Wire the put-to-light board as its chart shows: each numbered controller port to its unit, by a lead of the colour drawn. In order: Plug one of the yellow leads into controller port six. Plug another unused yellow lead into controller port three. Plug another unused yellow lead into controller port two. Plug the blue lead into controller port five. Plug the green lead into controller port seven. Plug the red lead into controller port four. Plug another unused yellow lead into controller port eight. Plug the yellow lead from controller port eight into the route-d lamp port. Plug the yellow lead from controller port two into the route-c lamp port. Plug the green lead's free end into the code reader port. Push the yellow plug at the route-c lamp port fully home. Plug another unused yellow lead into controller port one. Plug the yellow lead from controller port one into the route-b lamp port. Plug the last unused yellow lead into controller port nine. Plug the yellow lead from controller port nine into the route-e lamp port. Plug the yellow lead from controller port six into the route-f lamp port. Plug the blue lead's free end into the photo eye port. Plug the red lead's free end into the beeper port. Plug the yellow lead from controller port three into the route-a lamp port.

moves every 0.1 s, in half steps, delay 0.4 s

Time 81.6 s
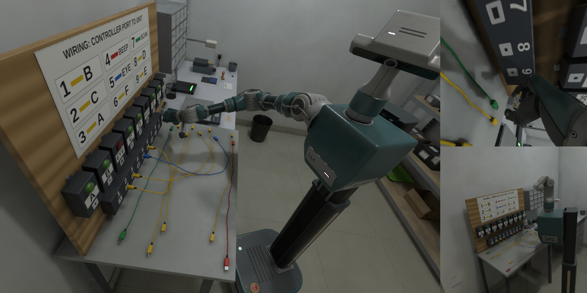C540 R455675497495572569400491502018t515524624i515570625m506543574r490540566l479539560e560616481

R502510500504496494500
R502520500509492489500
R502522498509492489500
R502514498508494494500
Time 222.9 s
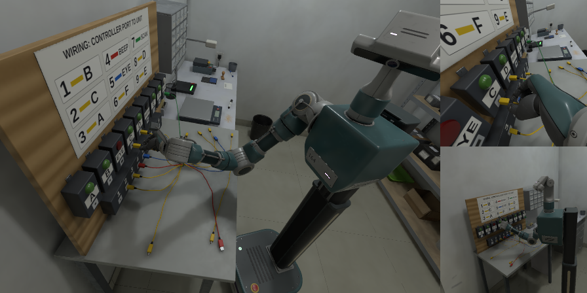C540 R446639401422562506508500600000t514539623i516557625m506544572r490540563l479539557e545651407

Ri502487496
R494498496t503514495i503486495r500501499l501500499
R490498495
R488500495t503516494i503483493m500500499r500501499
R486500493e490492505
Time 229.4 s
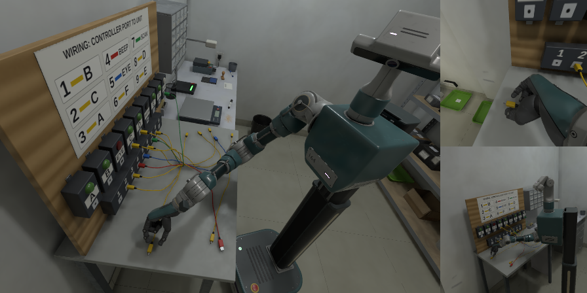C540 R470682330493580440401499511015t515526625i515568626m507543574r490540566l479539560e548651424

R502512500
R504508500
R502504498
hold
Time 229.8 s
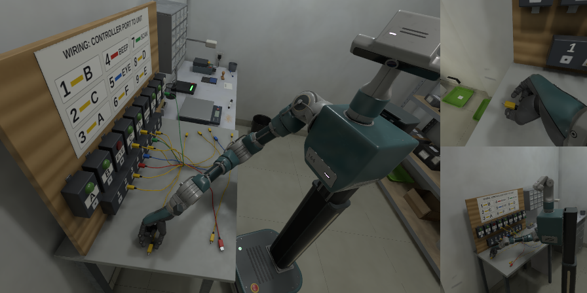C540 R467687330495580440400499507015t515526625i515568626m507543574r490540566l479539560e547651423

hold
hold
Rt500503500i500495500
Rt500506500i500493500
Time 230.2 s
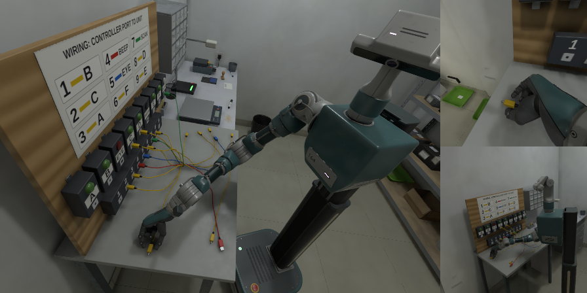C540 R467689330495580440400499507015t515526625i515568626m507543574r490540566l479539560e547651423

Ri500493500
Rt500505500i501493500
Rt500505500i501493500
Rt500505500i501493500
Rt500501499i500497499
Rt500506498i501492497m500500499r500500499l500500499
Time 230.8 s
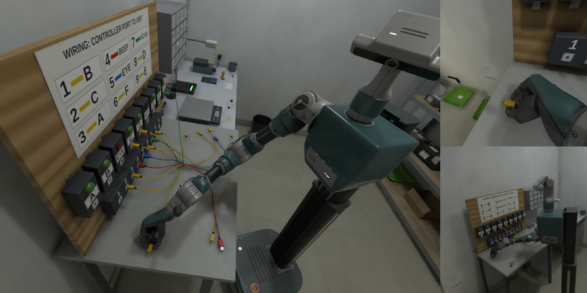C540 R467689330495580440400499507007t515531625i515562626m507543574r490540566l479539560e547651423

Rt501512496i502487495m500500497r500500497l500500497
Rt502516495i503485494
Rm500500497r500500497l501500497
Rt501516495m500500497r500500497l501501497
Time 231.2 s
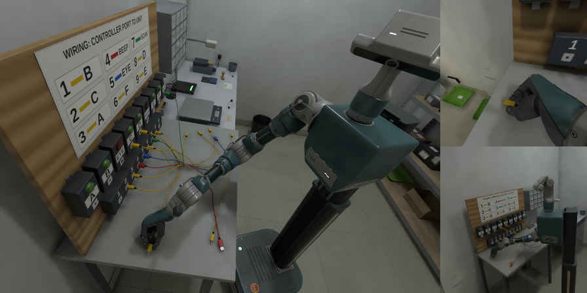C540 R467689330495580440400499507003t515532625i516558627m507543574r490540566l479539560e547651423

R504496500m500500497
R502484500m500500497r500500497l500500498
R502468500500502500500t502515495m500500497r500500497l500500498
R498456504500510500500e492494504
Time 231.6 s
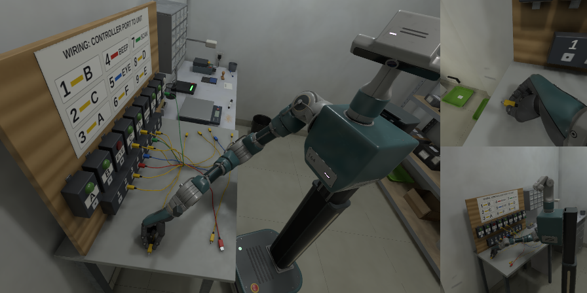C540 R467689330495580440400499507002t515533624i517557626m507543571r490540563l479539556e547651423

R497454514500520500500t503515495m500500497r499501497l500501498
R493462522502530500500
R491474526502536498500m500500497
R491480526502540498500
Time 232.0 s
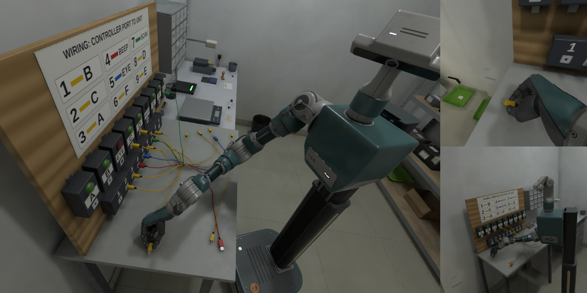C540 R467685330495580440400500508002t515533624i517557626m507544567r491540560l479540553e546650424

R489480527504540498500m500501498r500501499l500501499
R489482527504540498500
R489482529504540498500
R489480529504542498500e491496472
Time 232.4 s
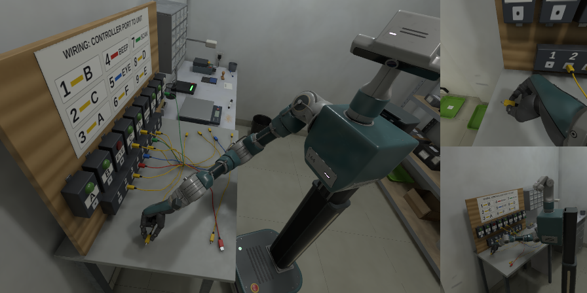C540 R465678335483580443405500530002t515534624i517557626m507544564r490541557l479540552e549653421

R489480527504542498500r500501499e475484481
R487480527504540500500e467480484
R489482527504540500500e465478484
R489480527504540500500e471480476
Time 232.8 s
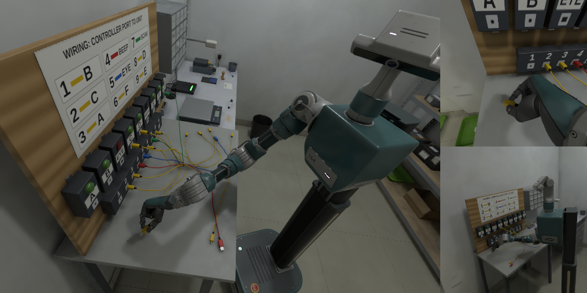C540 R462675341470581450415501552002t515534624i517557626m507545563r490542557l478541551e550654415

R489480527504542500500e480484467
R491482524502540500500
R491482524502540500500
R491480526502540500500
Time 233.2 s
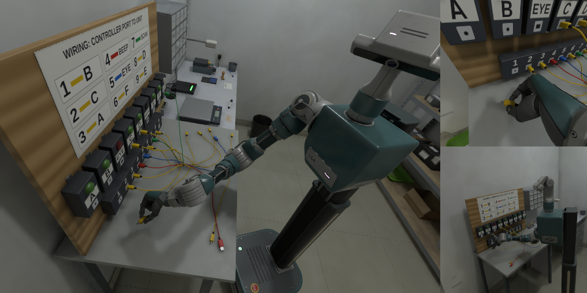C540 R459671347458583462433501575002t515534624i517557626m507545563r490542556l478541551e545651412

R491480524500542502500
R491488524500542502500
R491494521500542502500
R493506518500540502500
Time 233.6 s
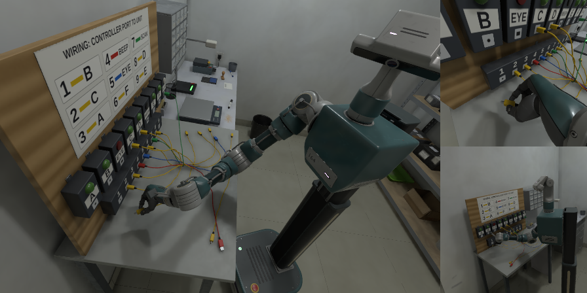C540 R456667354449583479460499592002t515534624i517557626m507545563r490542556l478541551e541647403

R491514517500538502500t504515496r500501500
R479524513500532502500
R464526510500522502500
R464522506500512500500
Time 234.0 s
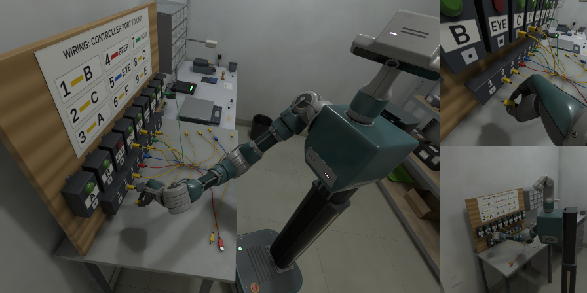C540 R453665359444583494489500599002t515534624i517557626m507545563r490542556l478541551e539644395

R472514503
R482506501
R490502499
R496500498
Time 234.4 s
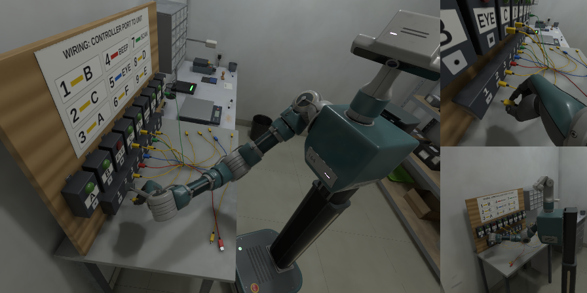C540 R449669362443582505508500600002t517533625i517557626m507545563r490543556l478541551e537640389

R498500498
hold
R502498500t501515495
hold
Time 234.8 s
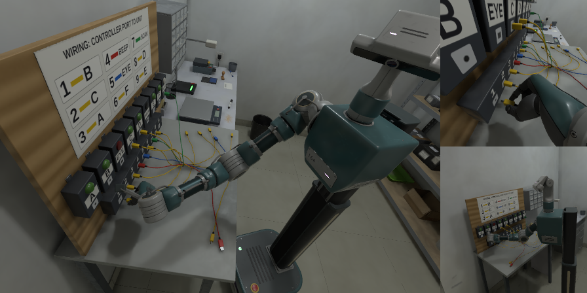C540 R444672363443582506510500600002t517533625i517557626m507545563r490543556l478541551e534636386

hold
hold
R496498502500494500500
R490498505500490500500
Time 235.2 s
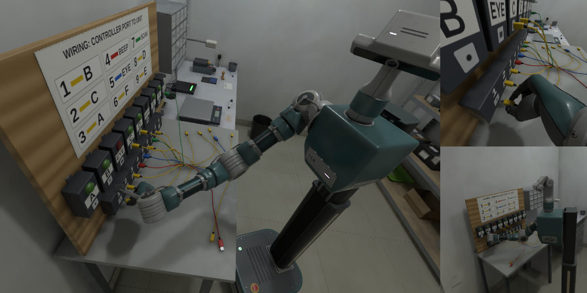C540 R444672363443582506510500600002t517533625i517557626m507545563r490543556l478541551e534636386

R488498505500490502500
R488498503
R490498501500498500500
R494498498
